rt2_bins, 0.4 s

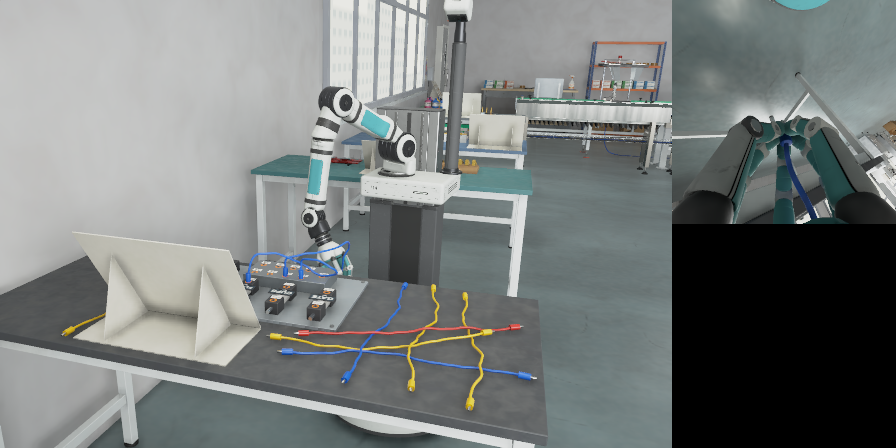R 455 -46 740, 12 52 -85, 31 79 53, 9, tips 0 -11 145, 12 -3 146, 9 11 146, -8 11 146, -11 -4 147. Base. Camera 2124 688 1499, -87 -40 -29, -42 91 1

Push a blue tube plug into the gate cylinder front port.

0 130 119 207 95 135 90 224 128 128 128 128 128 128 128 128 128 128 128 128 128 128 128 128 128 128
